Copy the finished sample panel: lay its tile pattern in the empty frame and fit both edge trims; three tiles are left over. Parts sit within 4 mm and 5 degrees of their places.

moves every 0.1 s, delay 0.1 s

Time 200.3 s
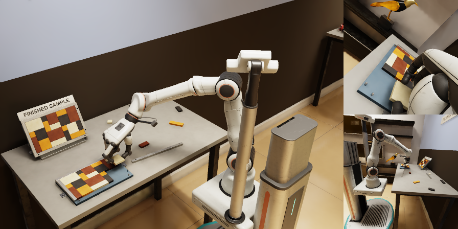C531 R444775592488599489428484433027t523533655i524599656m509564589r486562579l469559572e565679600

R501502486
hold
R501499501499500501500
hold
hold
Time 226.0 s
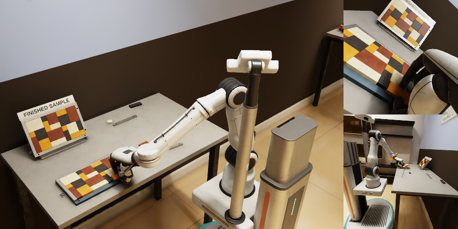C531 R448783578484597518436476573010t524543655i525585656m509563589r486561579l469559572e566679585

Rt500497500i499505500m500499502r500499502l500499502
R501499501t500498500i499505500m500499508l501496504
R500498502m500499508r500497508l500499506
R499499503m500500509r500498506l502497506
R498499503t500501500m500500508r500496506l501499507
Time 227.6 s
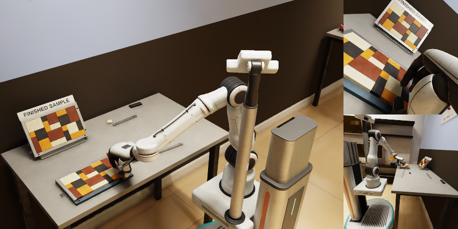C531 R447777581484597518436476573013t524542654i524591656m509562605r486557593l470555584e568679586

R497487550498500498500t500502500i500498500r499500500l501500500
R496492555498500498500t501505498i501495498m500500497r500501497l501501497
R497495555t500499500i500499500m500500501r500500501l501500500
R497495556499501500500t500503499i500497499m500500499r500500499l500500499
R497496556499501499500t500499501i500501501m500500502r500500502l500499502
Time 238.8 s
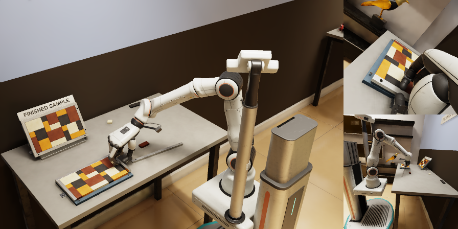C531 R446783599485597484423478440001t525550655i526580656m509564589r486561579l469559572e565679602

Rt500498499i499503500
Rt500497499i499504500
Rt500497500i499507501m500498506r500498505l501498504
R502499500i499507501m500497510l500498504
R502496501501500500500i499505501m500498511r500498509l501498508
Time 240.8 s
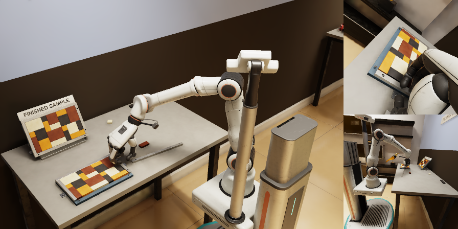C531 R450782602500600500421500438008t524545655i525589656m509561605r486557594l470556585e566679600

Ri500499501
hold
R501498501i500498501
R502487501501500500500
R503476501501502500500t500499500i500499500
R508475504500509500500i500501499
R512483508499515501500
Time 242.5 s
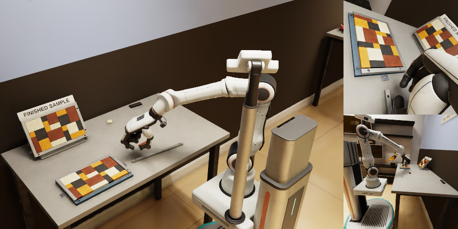C531 R466771612497600499400497502009t524544655i525588656m509562605r486557594l470556585e598678590

R515500510502518500500
R515501511501518500500
R515503510501518500500
R515505510501519500500
R514505511502519500500
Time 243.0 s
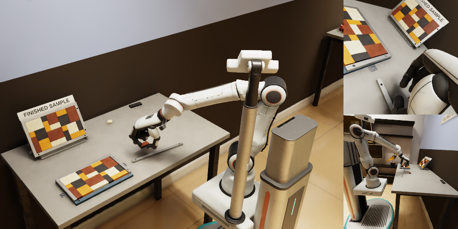C531 R475771617495600501408495539009t524544655i525588656m509562605r486557594l470556585e608680589

R514506511502519500500
R514507510502518500500
R514508510501518500500
R514508510501518499500
R514509510502518499500
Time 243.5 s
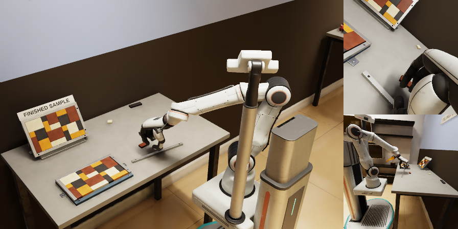C531 R482774622494600503426493567009t524544655i525588656m509562605r486557594l470556585e612681591

R511507508502514499500
R508506506501510499500
R504503504501506499500
hold
hold
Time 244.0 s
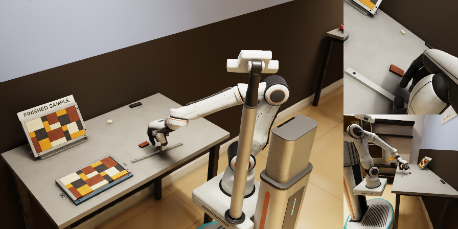C531 R488778626496600506446493584009t524544655i525588656m509562605r486557594l470556585e610680593

hold
hold
hold
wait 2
R502510501
R504519502
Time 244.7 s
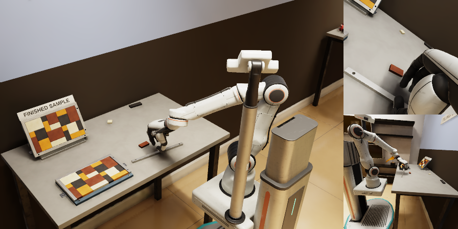C531 R488779626496600507446492584009t524544655i525588656m509562605r486557594l470556585e610680593

R505520502499500500500
R503516501t500503500i500498500
R501511501t500505500i500495500
R500505501t500505500
Ri501495500
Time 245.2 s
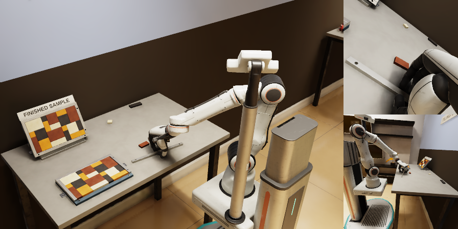C531 R489788627497600506446493584004t524548655i525586657m509561605r486557594l470556585e606679593

Rt500497500i501495500
Ri501495500
Rt500501499i500498499
Rt501508497i501495496m500500497r500501497l500500497
Rt501513495i501491494m500500495r500500496l500500496
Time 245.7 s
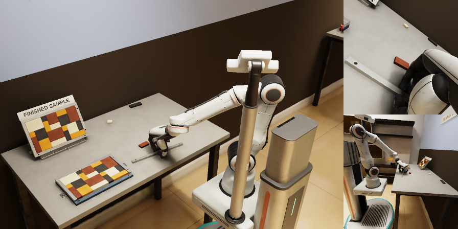C531 R489788627497600506446493584002t524548654i526581656m509561605r486557594l470556585e606679593

Rt502512495i502489494r500500496l501500496
Rt502512495i502489495m500500495r500500496l501501496
Rm500500496r500500496
Rt502513495i502489495m500500496r500501496l501501497
Rt501513495m500500496r500501496l500501497
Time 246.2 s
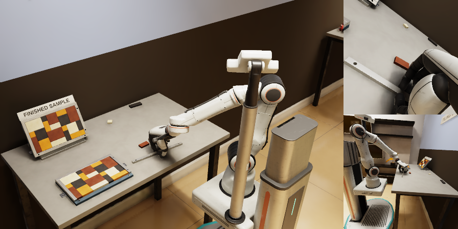C531 R489788627497600506446493584000t524550654i526580656m509562597r486557587l470557578e606679593

Rm500500496r500501496l500501497
R501499500m500500496r499501496l500501497
R501495500i502488494m500501497r499501497l500501497
R500489500
R500476500t502512494m500502498r500502498
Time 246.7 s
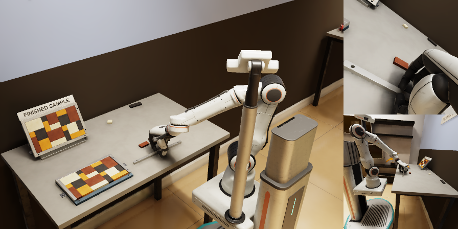C531 R489786627496600506447493584000t524551654i527580656m509562591r486559581l469559573e607679593

R499465498
R490465486500499500500
R480472472500498500500
R473481463500498500500
R470488458500497499500
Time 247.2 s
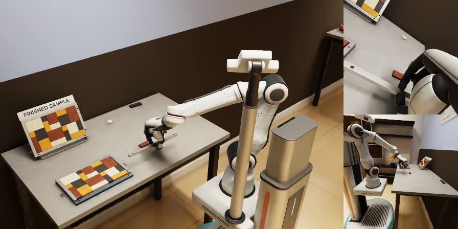C531 R483771618495600506445492583000t524551654i527580656m509564589r486560580l469559573e609680595

R470493456499497499500
R470495457499497500500
R469497457499497500500
R469499456499497500500
R469500456499496501500
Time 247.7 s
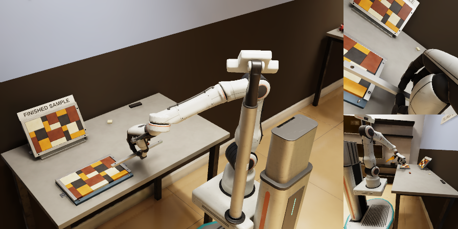C531 R465768595496600507441492581000t524551654i527580656m509564589r486560580l469559573e590677595

R470501457499496501500
R470503457498497501500
R470505456498497501500
R471505457499497500500
R472505459499497500500
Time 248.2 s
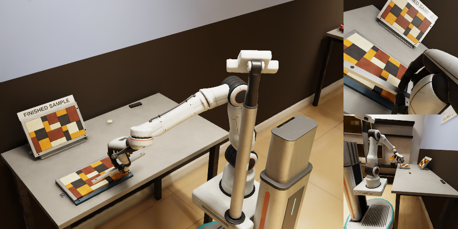C531 R448770571496600506437493577000t524551654i527580656m509564589r486560580l469559573e569678587

R477505468499497501500
R485504478
R493501489t503512494r499501499
R498499497499499501500
hold
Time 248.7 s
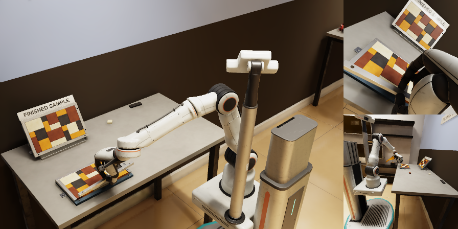C531 R438772559496600506435493576000t524551654i527580656m509564589r486560580l469559573e556683579

hold
R499505500501501502500
R498510500503503504500
R497513500504504504500
R497511500504504504500
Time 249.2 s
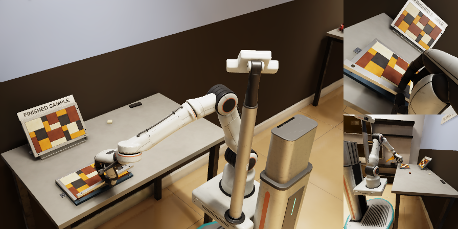C531 R437774559493599508436489576000t524551654i527580656m509564589r485561579l469559572e555684578

R497512500505503504500
R497512500505503504500
R498511500504503503500
R498508500503502502500
R499505501
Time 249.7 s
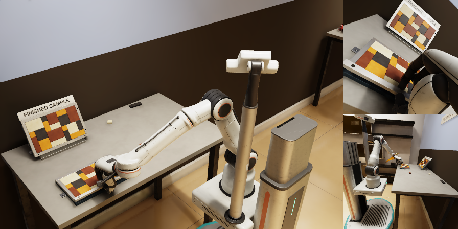C531 R435781559488598517442479579000t524551654i527580656m509564589r485561579l469559572e550687573

R499503502
R499502503
hold
R501501503
R502501504
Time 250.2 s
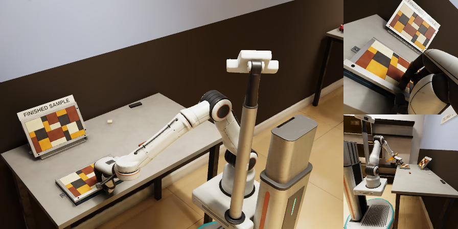C531 R434783560487597519443477579000t524551654i527580656m509564589r485561579l469559572e549687573

R503502504
R503503503
hold
R502501501
Rt504513494i501489494
hold
Rt503510496i501492496
R502501501t501503499i501497499
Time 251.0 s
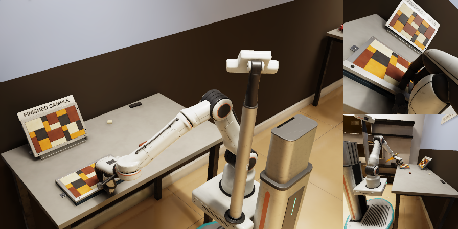C531 R435783560487597519443477579000t524551654i527580656m509564589r485561579l469559572e549687573

R503501500t500499500i501500500
Rt500498500i500501500
Rt500498500i500502500
Rt500498499i500503500
Rt500497500i500505501
Rt500498500i499505501
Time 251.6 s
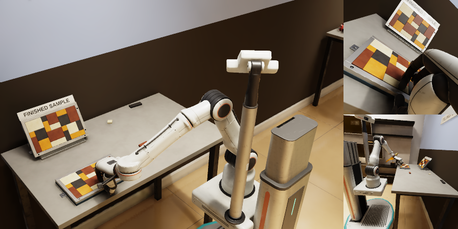C531 R435784560487597519443477579004t524548654i527582656m509564589r485561579l469559572e550687573

hold
R501497500499500499500i499503501r501500500l499500500
R501493500498500499500
R501493499497500498500i500502500m500499503r501499502l500499502
R502496498496500497500i499500500m500499508r500499505l501498504
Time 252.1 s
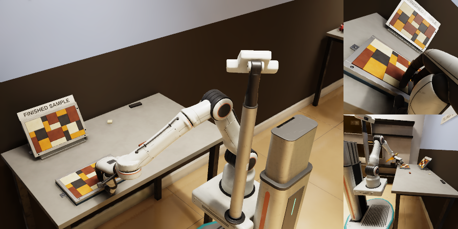C531 R435783560488598518443478579008t524546654i526587657m509564589r486561579l468559572e550687574

R502498498495500497500m500499508r499498505l502498508
R502498499495500497500m500500509r499498509l501499505
R502498499496500496500m500499508l500500504
R502498498496500496500m500499505r500499506l500500502
R502498497495500497500m500500503r500500503l501500502
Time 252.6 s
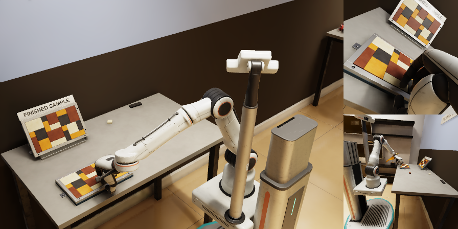C531 R437782558494599509442489581008t524546654i525587657m509562602r486557590l469557580e550686575

R503498498495500497500m500500502r500500503l501500502
R503499499496500497500l501500502
R502501499496500498500r500500501l500499502
R501504499
R501505500499500499500l501499501
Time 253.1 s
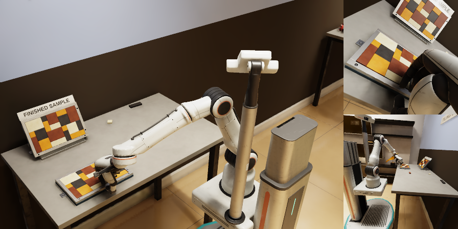C531 R438782556499600501442499581007t524546654i525587657m509561605r486557594l469556584e551686576

R501504500
hold
hold
R501491500i499501501
R502480500t500497501i498504501
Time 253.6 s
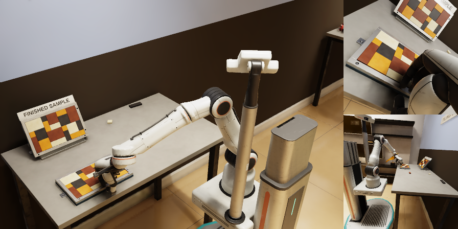C531 R438783556500600500442500581007t524546654i525587656m509561605r486557594l470555585e550686576

R503467500t500491501i499509500
R504459499t499486503i498513500
R504454497t495485510i497515510
R505455497t497486516i498516520
R506456497t499487516
